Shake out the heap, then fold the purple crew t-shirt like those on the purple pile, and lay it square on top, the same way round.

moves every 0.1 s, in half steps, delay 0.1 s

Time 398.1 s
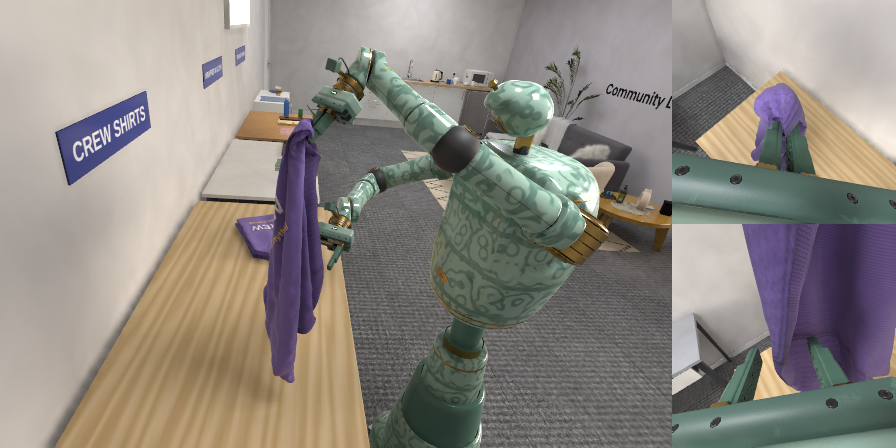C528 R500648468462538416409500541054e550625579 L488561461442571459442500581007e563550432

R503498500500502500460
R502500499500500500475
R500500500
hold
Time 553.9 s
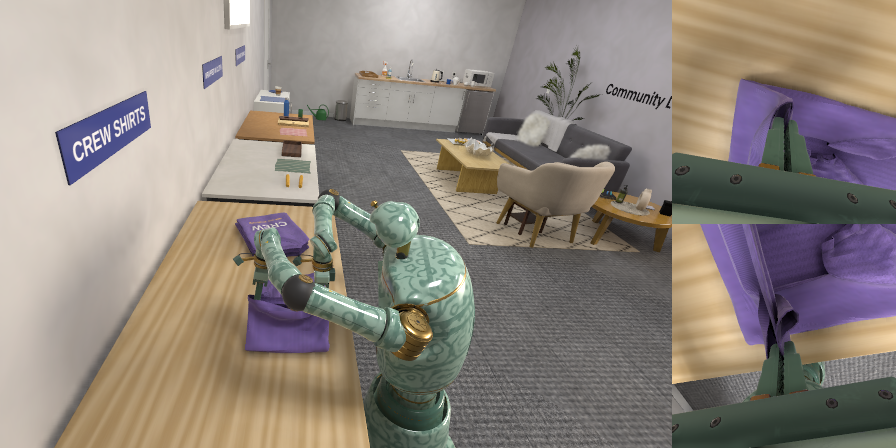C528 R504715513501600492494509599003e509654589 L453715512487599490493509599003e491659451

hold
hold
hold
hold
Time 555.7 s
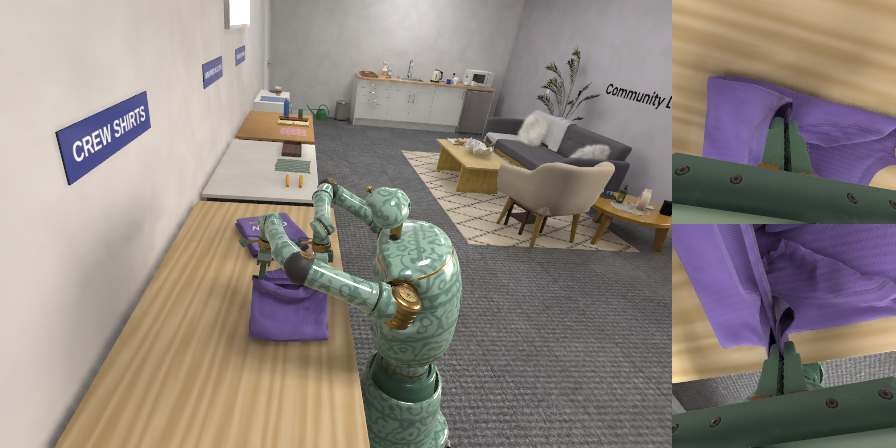C528 R503715545501600491494509599003e507654618 L452715543487599490493509599003e489659479

B506464500
B504479500
hold
hold
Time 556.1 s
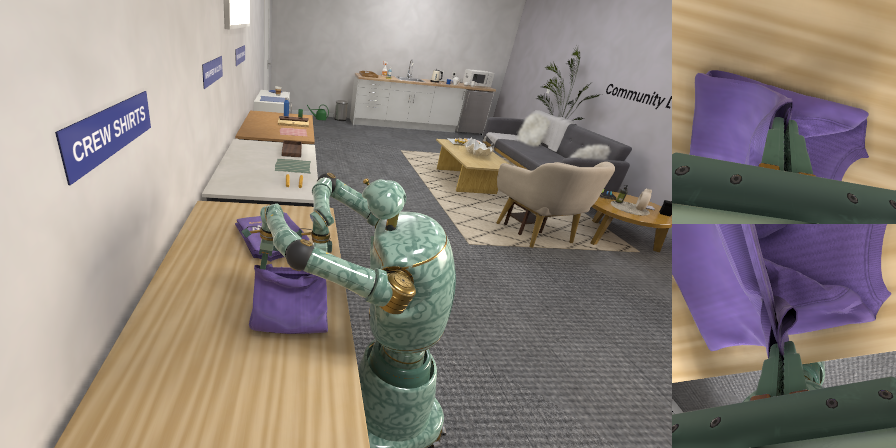C528 R502715558501600491494509599003e506654634 L451715557487599490493510599003e488659495

hold
hold
hold
hold
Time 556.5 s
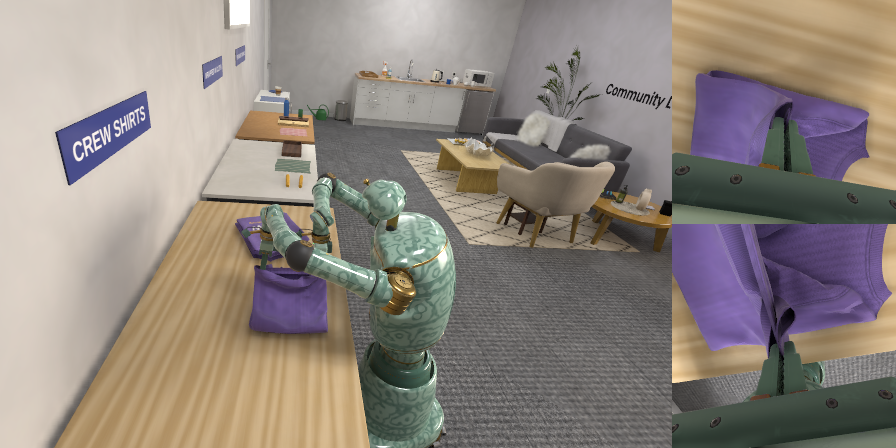C528 R502715557501600492494509599003e506654633 L451715556487599490493509599003e488659495

hold
hold
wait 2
R501500502 L501500502
R501512512497500500500 L501510509497500502500
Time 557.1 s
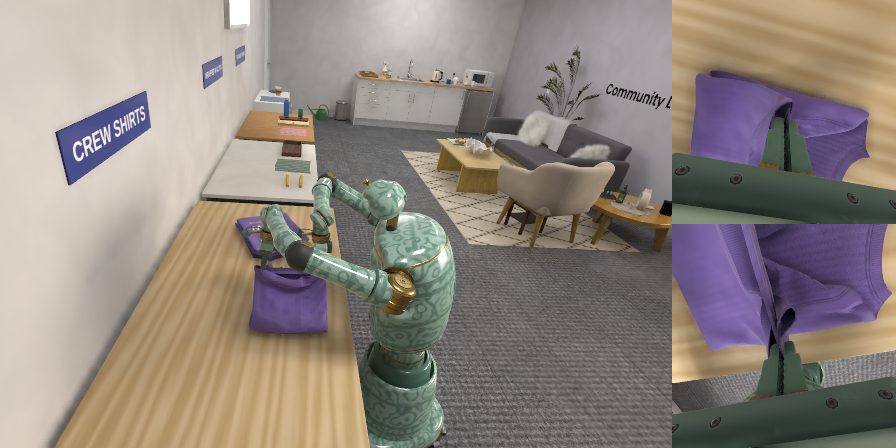C528 R502715557501600492494509599003e506654634 L451715556487599490493509599003e488659495

R502524523493500500500 L501524519495500504500
R500536534490500500500 L499536530495502506500
R499544540487500499500 L499542536493502507500
R500550544486500498500 L501548539491502509500
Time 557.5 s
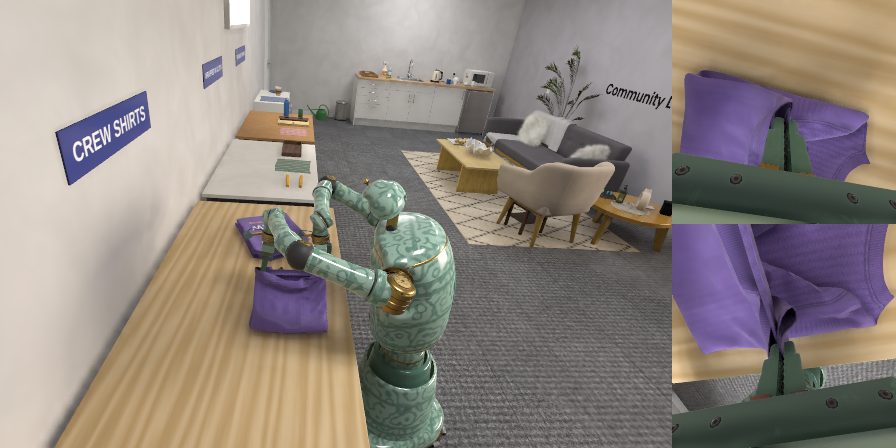C528 R502721563501599486494514599003e507660640 L451721560484598487494512599003e488661499

R498552548484500499500 L502550543490502510500
R499552550484500499500 L500552544490502510500
R501554549484500499500 L499552543491502509500
R498550546486500501500 L501548539491502509500
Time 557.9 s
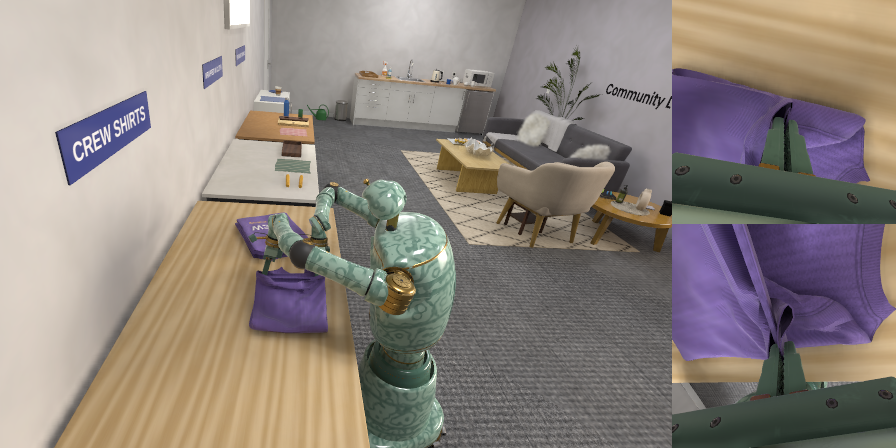C528 R502732573502597475494525597003e514674655 L451732569478596480493519598003e490668512

R498546541488500501500 L501544536493502507500
R499538536490500500500 L501536532493502507500
R500530527492500499500 L500528524495502506500
R500516517 L501516514
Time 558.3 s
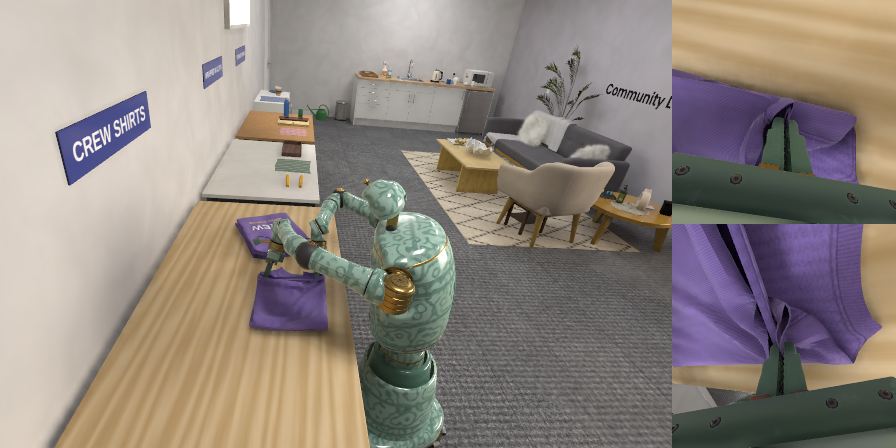C528 R501742582502594467494533594003e524684666 L451741576473593475494524597003e494676523

R502504506498500501500
hold
hold
R500500500
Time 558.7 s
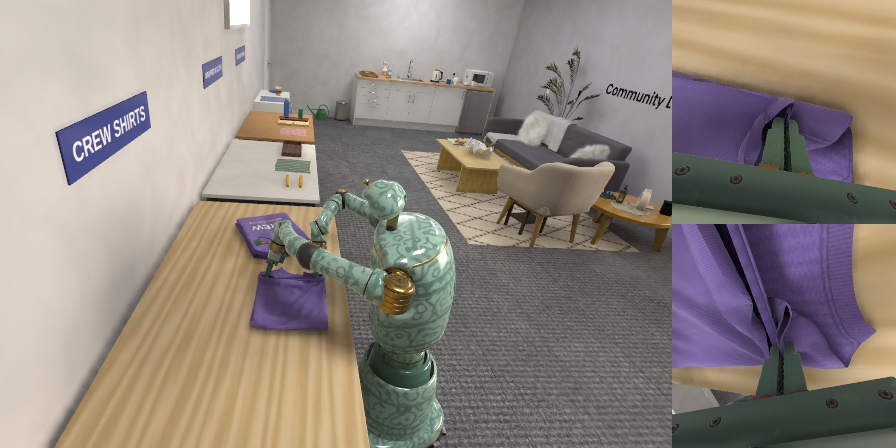C528 R501743583502594466494534594003e527686669 L451743578472593475494524597003e495678526

hold
hold
R502498499
L502500499
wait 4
R502500506 L499498506501500502500
R501500512497500500500 L499500513504500505500
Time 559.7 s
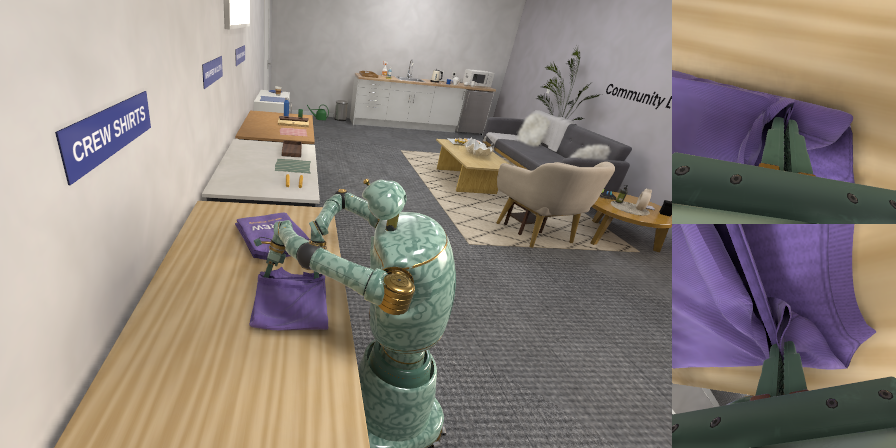C528 R501744583502594466494534594003e527686669 L451743578472593475494524597003e495678526

R502500516 L502500516504502505500
R502500516496500498500 L501500514504502505500
R503500515 L501500514505500506500
R502500513496500501510 L498500514505500506510
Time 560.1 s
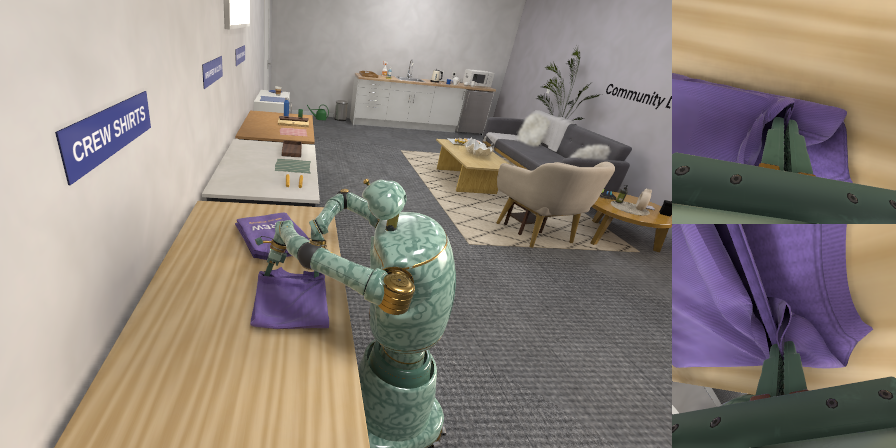C528 R502744586503593464494536593003e530687671 L451743581470593477494522597003e496678527

R501498512498500501506 L498498511504500502506
R500498510500500500504 L501498509503500500504
R500500507 L502500506503500500500
R500500507 L500498507503502500500
